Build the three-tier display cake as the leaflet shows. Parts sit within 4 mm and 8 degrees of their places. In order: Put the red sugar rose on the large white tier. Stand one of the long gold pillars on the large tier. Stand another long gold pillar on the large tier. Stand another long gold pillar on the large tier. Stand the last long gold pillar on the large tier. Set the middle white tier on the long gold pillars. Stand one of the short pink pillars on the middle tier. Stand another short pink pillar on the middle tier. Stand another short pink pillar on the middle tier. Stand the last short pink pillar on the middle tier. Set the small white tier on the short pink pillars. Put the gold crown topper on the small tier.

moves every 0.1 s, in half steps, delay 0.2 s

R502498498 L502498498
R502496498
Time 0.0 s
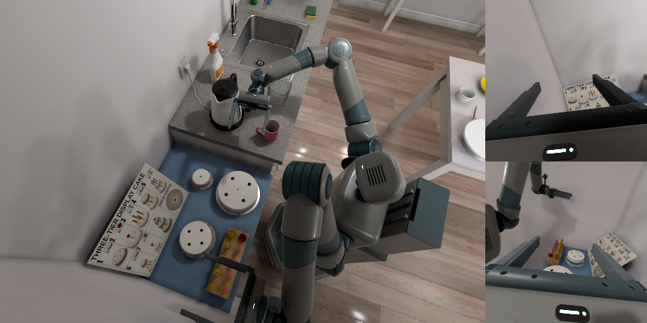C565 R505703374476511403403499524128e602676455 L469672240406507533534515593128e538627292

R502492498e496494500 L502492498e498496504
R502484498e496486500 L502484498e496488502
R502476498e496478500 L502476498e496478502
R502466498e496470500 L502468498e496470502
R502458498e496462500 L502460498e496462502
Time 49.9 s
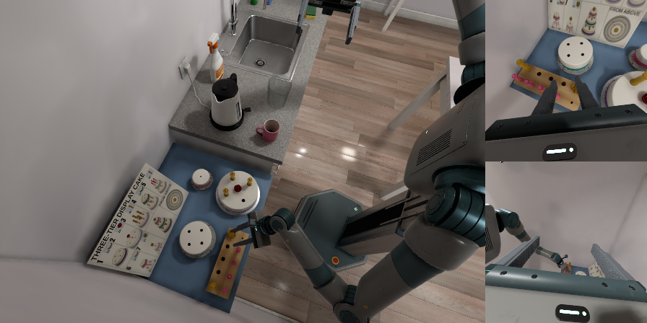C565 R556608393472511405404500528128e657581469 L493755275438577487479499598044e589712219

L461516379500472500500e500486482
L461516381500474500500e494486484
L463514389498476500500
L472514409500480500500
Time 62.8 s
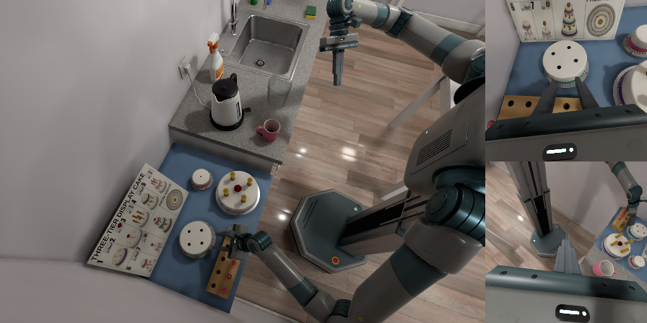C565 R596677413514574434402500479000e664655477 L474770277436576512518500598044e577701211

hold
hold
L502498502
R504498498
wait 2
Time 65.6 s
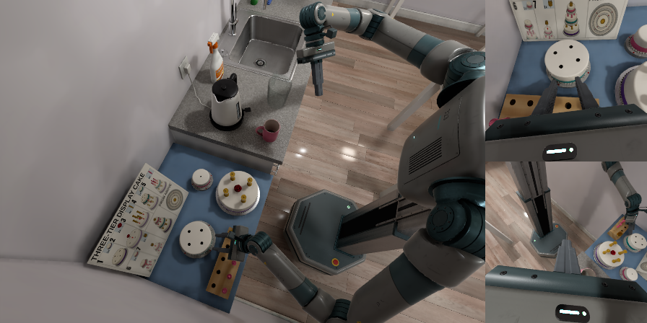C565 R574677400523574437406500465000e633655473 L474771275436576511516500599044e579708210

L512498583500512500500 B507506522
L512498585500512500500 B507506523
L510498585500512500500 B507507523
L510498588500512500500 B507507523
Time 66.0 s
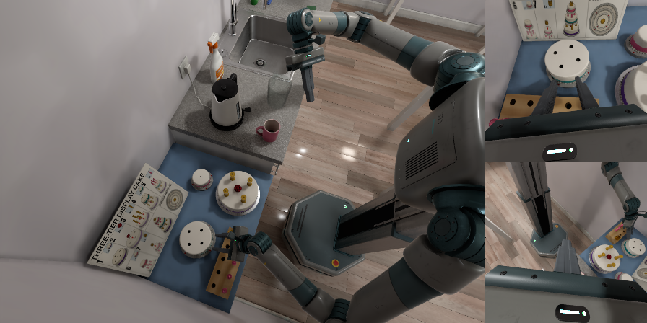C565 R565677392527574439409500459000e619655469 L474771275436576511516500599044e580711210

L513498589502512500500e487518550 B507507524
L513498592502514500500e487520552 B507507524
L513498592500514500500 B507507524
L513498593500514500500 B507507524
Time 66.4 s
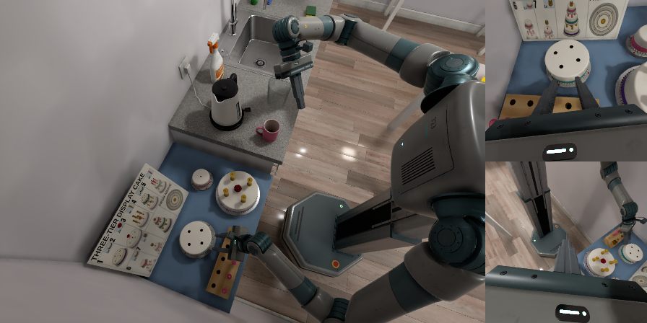C565 R556677384532574441412500452000e604655464 L474771275436576511516500599044e580714211

L514498592500514500500 B507507525
L513498590500512500500 B508507525
L513498591500512500500e484514554 B508507524
L511498591502512501500e484514554 B507507524
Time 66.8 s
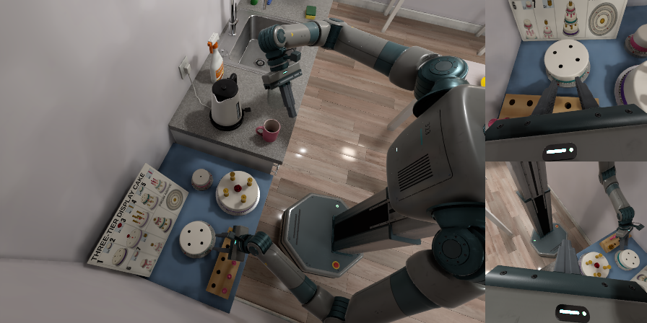C565 R546677373537574444416500445000e584655456 L474771275436576511517500599044e581717211

L511498592502514501500e486514552 B507507524
L513496590500514500500 B507507524
L512498588500514500500 B507506523
L511498586500512500500 B507506523
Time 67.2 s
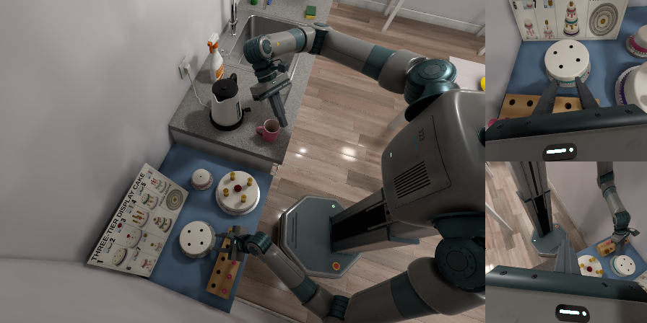C565 R538677364540574446420500440000e573655450 L474771275436576511516499599044e582719212

L511498583500512500500 B507506522
L512498584500512500500 B507507522
L512498581500512500500e487508547 B506506521
L513498577502512501500 B506506520
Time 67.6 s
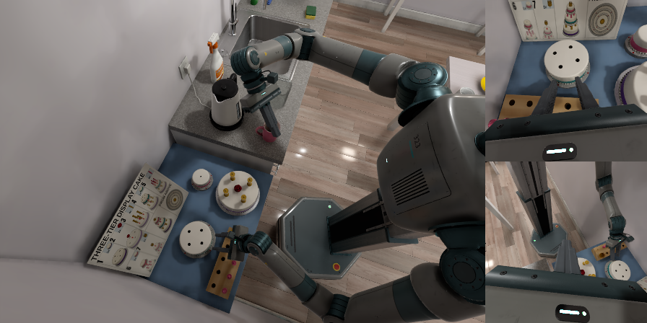C565 R531677354544574449425500434000e560655442 L474771276436576511517500599044e582721213

L511496575502510501500 B506506520
L510496573502510501500 B506506519
L508498568500510500500 B505505518
L509498565500510500500 B505504517
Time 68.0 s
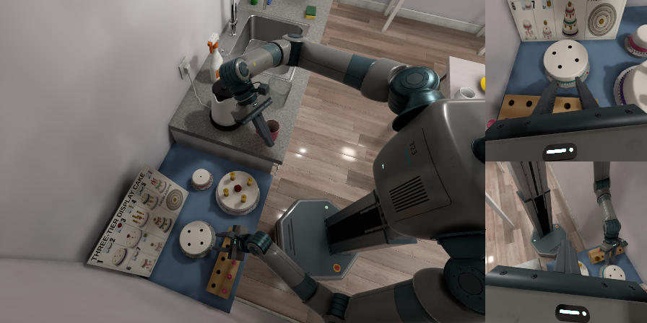C565 R525677344547574452429500430000e548655434 L474771276436576511517500599044e583722214

L510498561500508500500e490504538 B505504516
L509498559500508500500e492504538 B505504515
L507498553500508500500 B504504514
L507498549500508500500 B504504513
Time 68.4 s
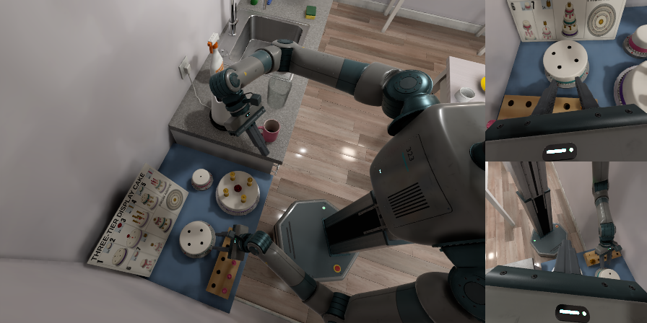C565 R521677336549574455433500426000e539655427 L474771276436576511517500599044e583723215

L507498545 B504504511
L506498539500506500500 B503503510
L507498535 B502502509
L507496530500506500500 B502502508
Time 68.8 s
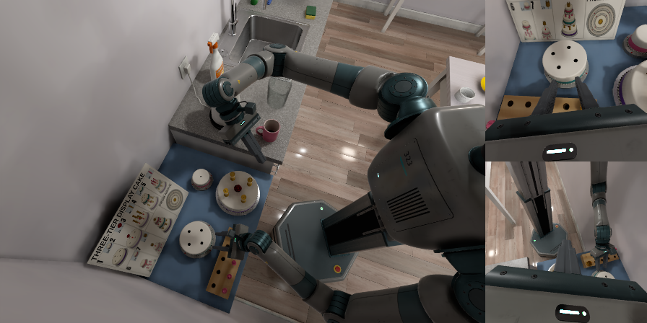C565 R518677329551574457436500423000e533655421 L474771277436576511517500599044e583723216

L507496528 B502502507
L504498521 B502502506
L503498515502502501500 B502501504
L503498510 B501501502
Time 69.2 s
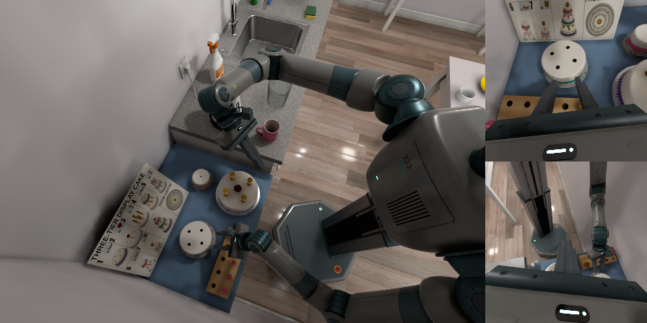C565 R516677325552574458438500422000e528655417 L474770278436576511518500598044e583723216

L502498507 B500500501
hold
hold
hold
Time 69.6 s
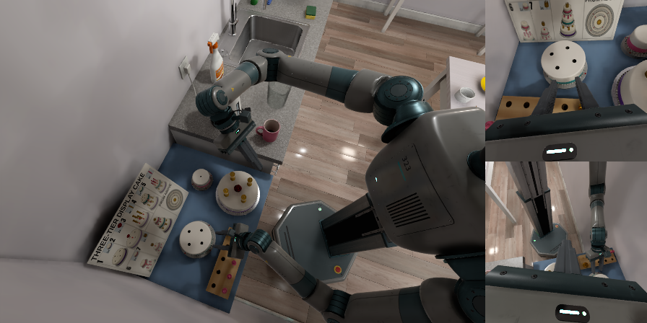C565 R515677323553574459439500421000e527655416 L474771278436576512518500598044e583723216

hold
hold
R491512495500506500500 L504496495500500500540
R478530493500514500500 L506494492500500500540
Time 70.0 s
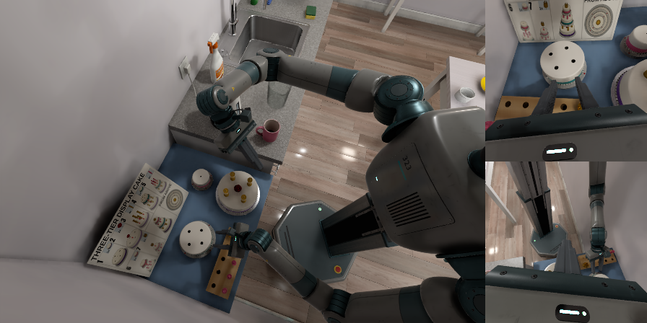C565 R516677324553574459438500421000e527655416 L474771278436576512518500598044e584723217

R462554487500526500500 L506496489500500500540
R447574483502534501500 L503498490500500500540
R432590479502540501500 L501500493
R422598479502544501500
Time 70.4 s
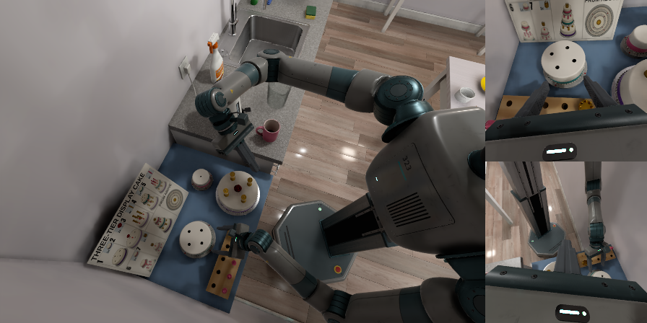C565 R511683322549574454431500427000e529659417 L474770277436576512518500598108e584723215

R419604479502546501500
R419606479502548501500
R419606479502548501500
R418604478500550503500
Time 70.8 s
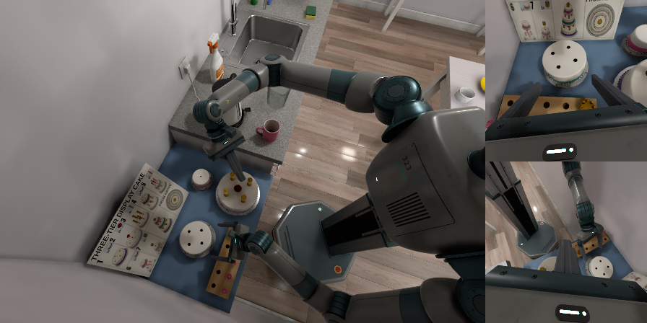C565 R500698320538574445418501443000e531664417 L474770277436576512518500598123e584723215

R417604480500550503500
R415604481500548503500
R417604482502548501500
R417604482502548501500
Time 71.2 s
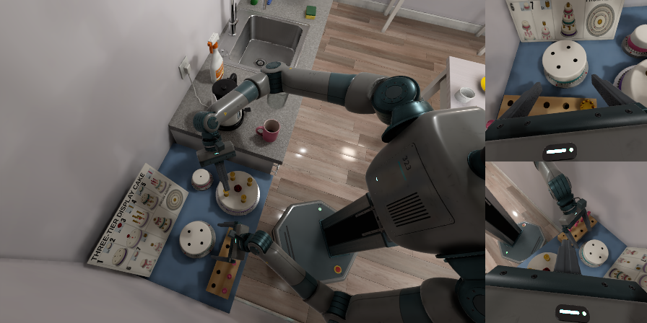C565 R486716316522574437405501468000e534671416 L474770277436576512518500598123e584723215

R418604481502548501500
R420602482503548502500
R418600484503546502500
R420600485502546504500
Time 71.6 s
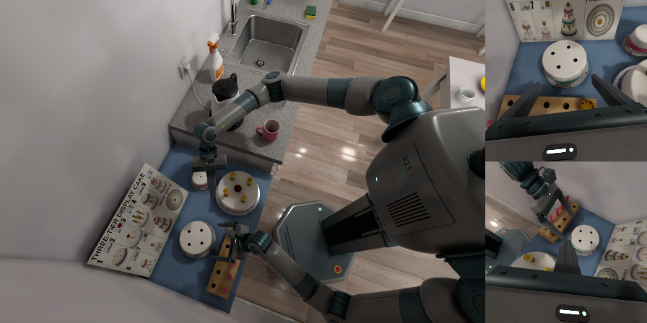C565 R470736313502575434400501498000e536681409 L474770277436576512518500598123e584723215

R420598485500546503500
R421598483500546503500
R423596485502546501500
R427590486502544501500
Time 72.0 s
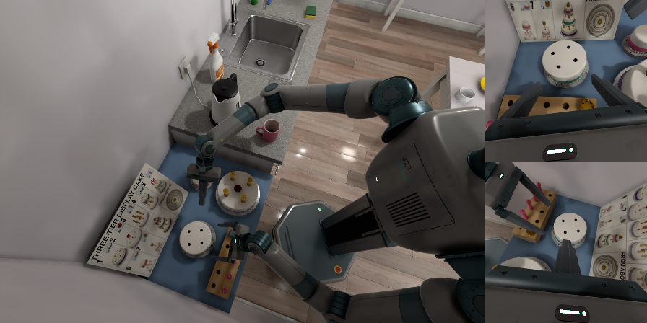C565 R458751311487575436402501521000e536687403 L474770277436576512518500598123e584723215

R440574488502536501500
R456556491502526501500
R475530493502516501500
hold
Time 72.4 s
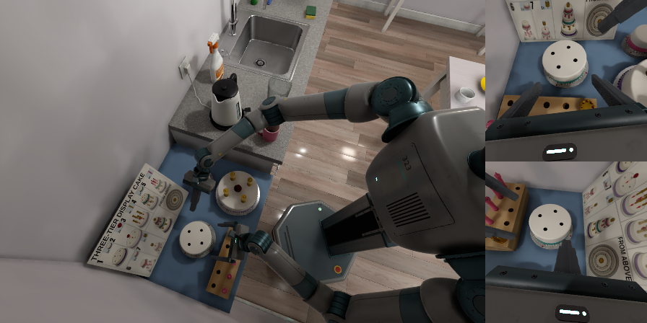C565 R445767309472576441410501544000e535693392 L474770277436576512518500598123e584723215

hold
R501498498
hold
hold
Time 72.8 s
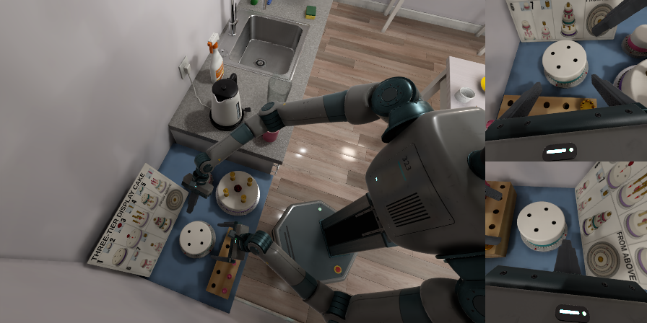C565 R442771309468576443413501550000e534695388 L474770277436576512518500598123e584723215

hold
hold
R502496497 L502496497
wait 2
L502498497
R501496498
L501498498
hold
R501502496 L498504499
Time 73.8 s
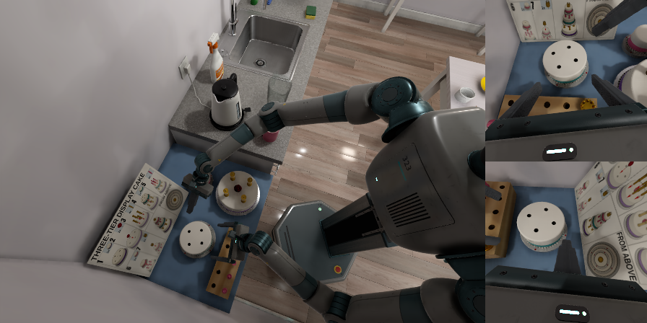C565 R442771308468576443413500550000e534695388 L474770276436576512518500598123e584723215

R499510492 L492514501
R492526484 L485528503
R487540477 L475544506
R484550469 L468554508
R482554468 L464556507500498500500
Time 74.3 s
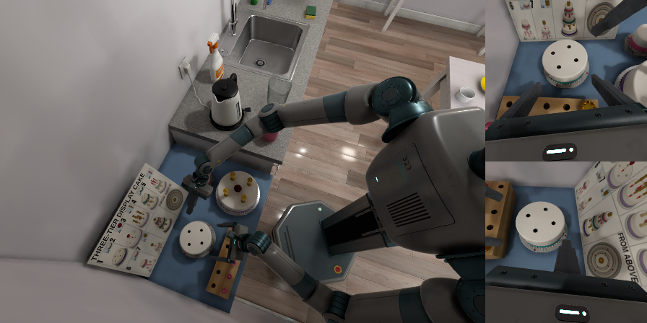C565 R441773308468576443413500550000e534696386 L473773277436576512518500598123e583723216

R485548468500502503500 L467548507
R490542471 L469540506
R494534475 L473534504
R495526478 L476526504
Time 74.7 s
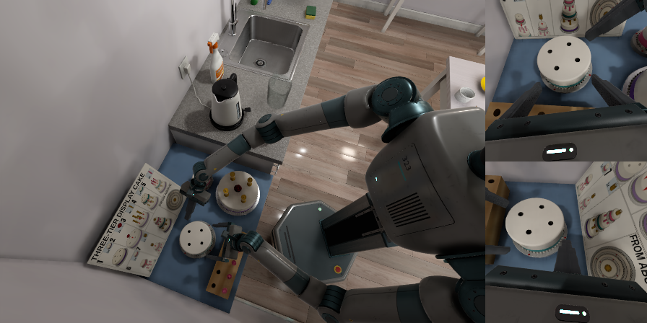C565 R438782302468576443413501550000e531698374 L467782278436576511517500599123e579722221

R499518482 L480518502
R505508484 L486508502
R510502485 L492502504
R513498487 L493498505
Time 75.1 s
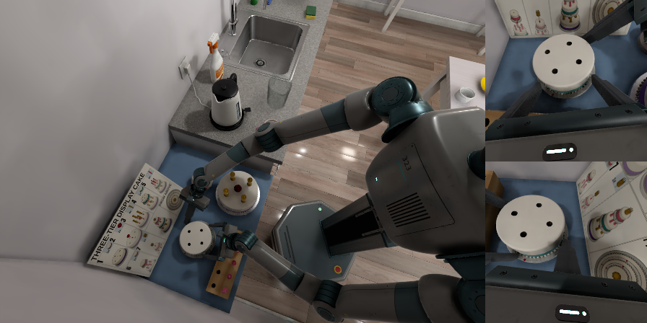C565 R436787299467575443414500550000e530699366 L462787279436576511517500599123e575720224

R514498488
hold
L495498503
hold
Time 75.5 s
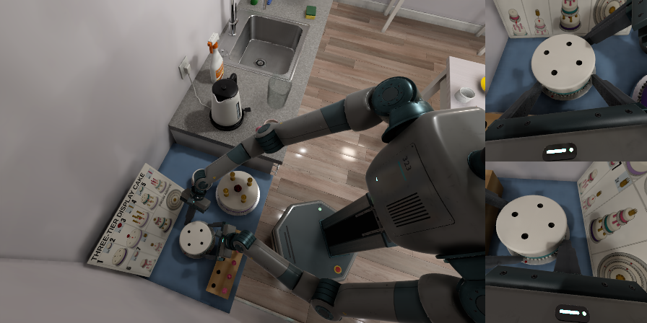C565 R437788297466576444414499551000e531699366 L461788279436576511516500599124e574720225

hold
hold
L495496503502502501497
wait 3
R510494490 L496492505
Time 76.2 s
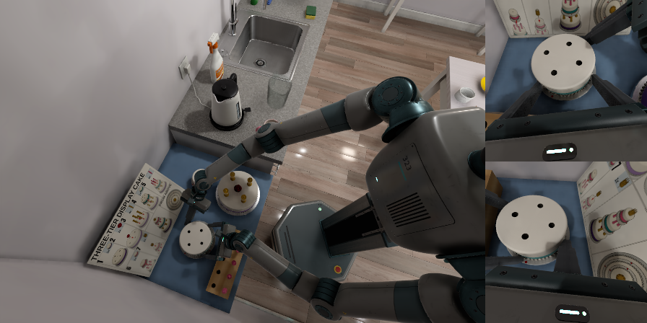C565 R437788297465575444414499551000e531700366 L461788279436576510516500599124e574720225

R512486492 L496484505e498498506
R512468492 L496468505
R514446496 L498444509500502503497
R520426501 L503422515500502503497
R527412511 L510406526
R534404522 L517400536502502504497
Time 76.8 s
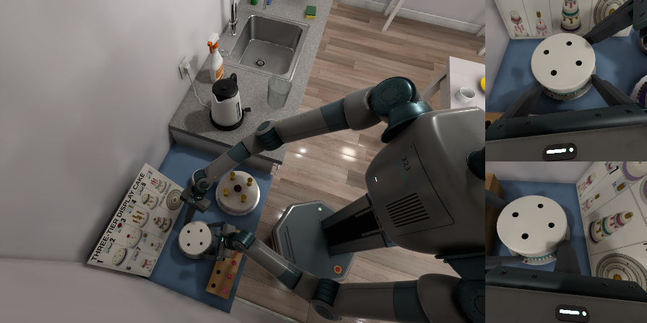C565 R437784297465576444414499551000e531699370 L461785279436577510516500599123e574720225

R542404531 L524400547e500502510
R549410539 L530404555502502504497
R554416545 L537408563
R557420550 L541414568503504502497
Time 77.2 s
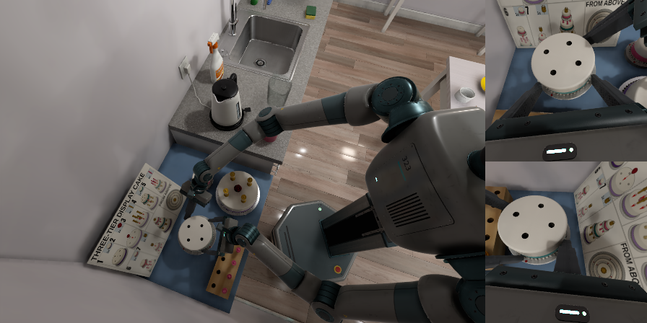C565 R441768303465576445414498552000e533694389 L465769284436576510516501599121e575720225

R562426554 L544420570
R563430555 L547424573
R564434558 L547428576502504504497e503502551
R565438559 L549430577
